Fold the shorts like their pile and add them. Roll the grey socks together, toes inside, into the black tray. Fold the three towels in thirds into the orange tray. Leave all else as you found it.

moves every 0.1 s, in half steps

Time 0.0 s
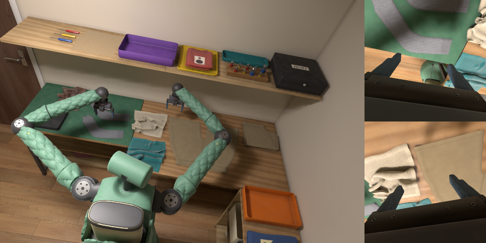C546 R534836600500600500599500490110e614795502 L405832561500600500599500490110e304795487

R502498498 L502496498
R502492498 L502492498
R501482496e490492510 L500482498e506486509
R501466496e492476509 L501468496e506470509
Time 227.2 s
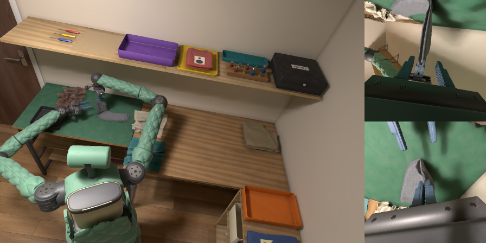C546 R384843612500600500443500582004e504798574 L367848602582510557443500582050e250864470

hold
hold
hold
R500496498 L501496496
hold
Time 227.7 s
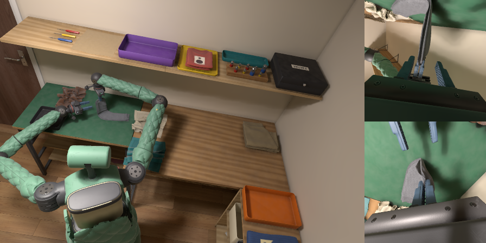C546 R384843612500600500443500582004e504798574 L367848602582510557443500582050e250864470

hold
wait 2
L506496501
L511496504
L519496510
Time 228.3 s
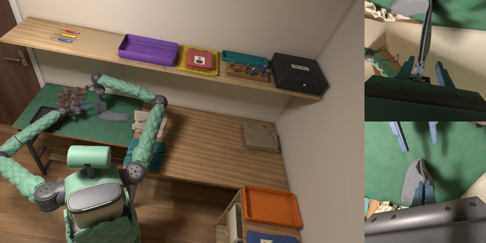C546 R384843612500600500443500582004e504798574 L368848603582510557443500582050e250864471

L526496513
L535496519
L539496522500500498500
L541498522
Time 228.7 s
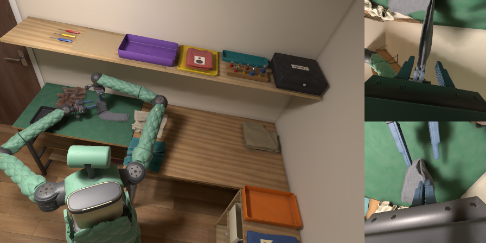C546 R384843612500600500443500582004e504798574 L375848607582510557443500582050e254863478

L539498522
L539496522
L539496522
L535496519
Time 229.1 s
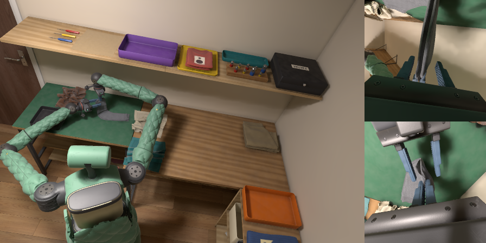C546 R384843612500600500443500582004e504798574 L383848613582509557443500582050e259861485

L530494516
L521496510502500498500
L513496505e517516515
Le509508508
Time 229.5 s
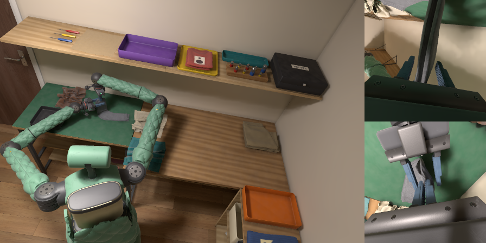C546 R384843612500600500443500582004e504798574 L388848616582508556443500582050e263861489

hold
L501496496
hold
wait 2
L499496496
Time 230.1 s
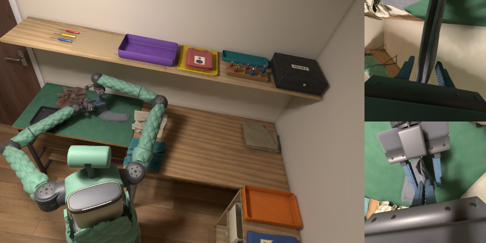C546 R384843612500600500443500582004e504798574 L389848616582508557443500582050e263859489

L497496495
hold
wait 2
L501496496500500500492
hold
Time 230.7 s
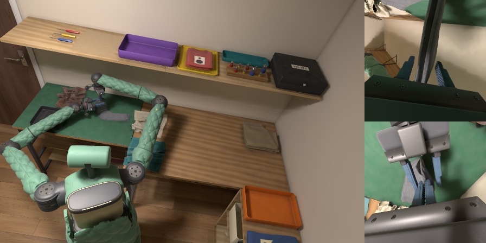C546 R384843612500600500443500582004e504798574 L388848615582508557443500582050e262859489

hold
L498496498500500500492
hold
L500496498500500500492
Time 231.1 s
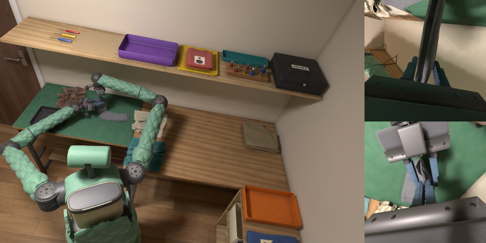C546 R384843612500600500443500582004e504798574 L388848615582509556443500582036e262859489

hold
L501496496500500500492
hold
L498496498500500500492
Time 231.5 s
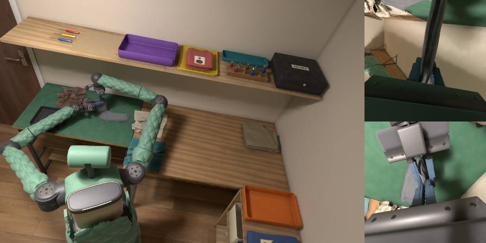C546 R384843612500600500443500582004e504798574 L388848615582509556443500582020e262859489

hold
L500496498500500500495
hold
L500496498500500500497
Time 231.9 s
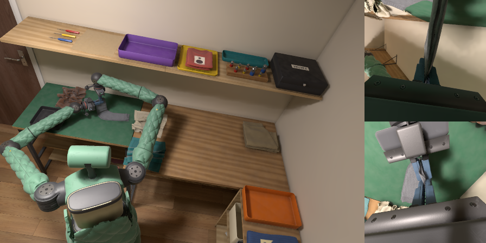C546 R384843612500600500443500582004e504798574 L388848615582509556443500582006e262859489

hold
L498496498
hold
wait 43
R499496496500500500540
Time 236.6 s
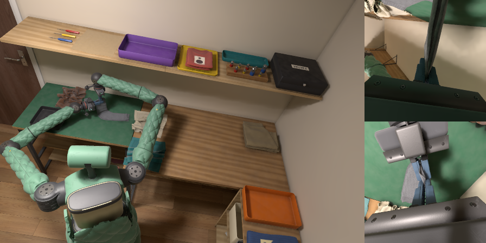C546 R384843612500600500443500582004e504798574 L388848615582509556444500583004e262859489

R499496496500500500540
R499496496500500500540
R501498496500500500539
hold
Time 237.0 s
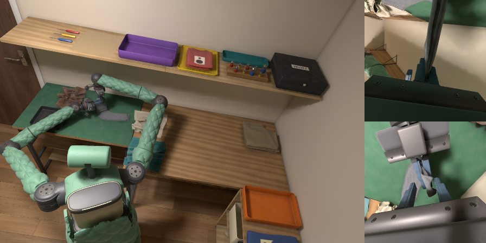C546 R384843612500600500443500582044e505798574 L388848615582509556444500583004e262859489

hold
R498496498
hold
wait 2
R498492498
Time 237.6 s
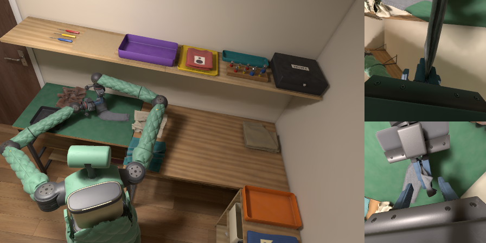C546 R384843612500600500443500582060e504798574 L388848615582509556444500583004e262859489

R498484498e486494501
R500472498
R501462496500498500500
R515460497500494500500
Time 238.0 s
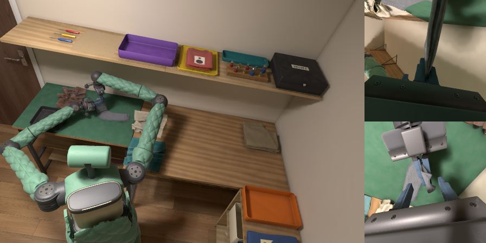C546 R384839612500600500443500582060e504795573 L388848615582509556444500583004e262859489

R539466499500490500500
R559476501500486500500
R567486500500484500500e547510490
R565494498500484500500e545512490
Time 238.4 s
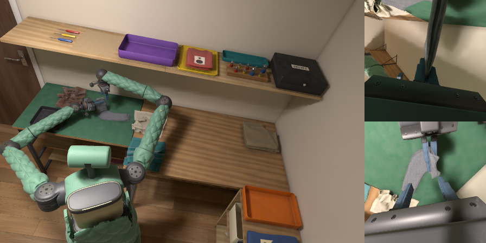C546 R396833613500600500435500576060e514795570 L388848615582509556444500583004e262859489

R562500497500484500500e542518492
R559506499500484500500e540522493
R559508499500484498500e538522493
R557514499500482498500e540526491
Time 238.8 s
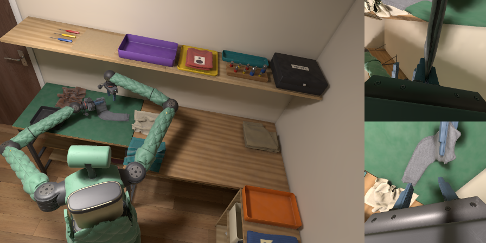C546 R407834613500600500427500569060e526798567 L388848615582509556444500583004e262859489

R555520498500482500500e538528491
R557526499500484500500e541530489
R557530499500484500500e539528489
R555536500500482500500
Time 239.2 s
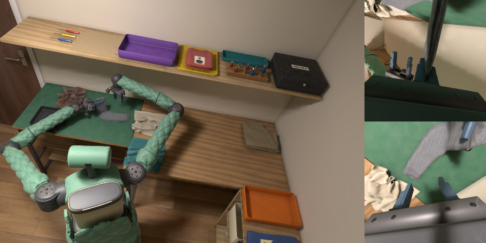C546 R422841613500600500418499557060e537803563 L388848615582509556444500583004e262860489

R553542498500482500500
R551546497500484498500
R545546498500486498500
R533538498500490500500
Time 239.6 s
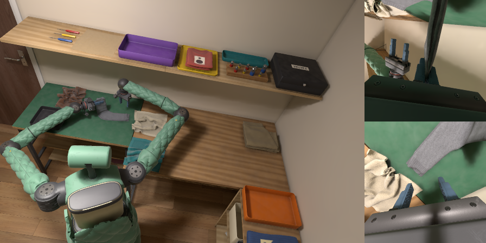C546 R433851613500600500412500547060e547811559 L388848615582509556444500583004e262860489

R521524498500494500500
R511512498500496500500
R503502496
hold
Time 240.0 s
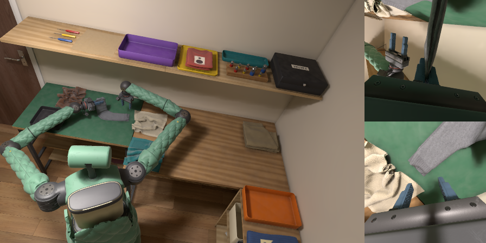C546 R436855613500600500410500543060e549813558 L388848615582509556444500583004e262860489

hold
hold
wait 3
R496494497
hold
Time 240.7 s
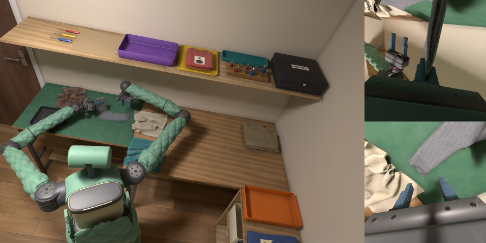C546 R436855613500600500410500544060e549813558 L388848615582509556444500583004e262860489

R498496498
hold
hold
L500496498504498503500
L500496498509498506500
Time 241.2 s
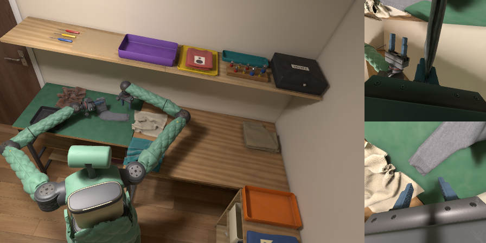C546 R436855613500600500410500544060e549813558 L388848615582509557443498582004e262859489

L500494498515498509500
L500496498520498514500
L500496498525496517500
L502496500527496519500
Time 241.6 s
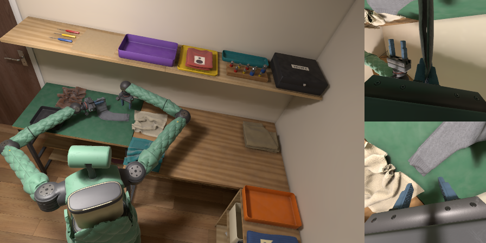C546 R436855613500600500410500544060e549813558 L388848616580508559443482580004e262857489

L502496500529496522500
L502496498529498522500
L502496498529496522500
L504496499529496522500
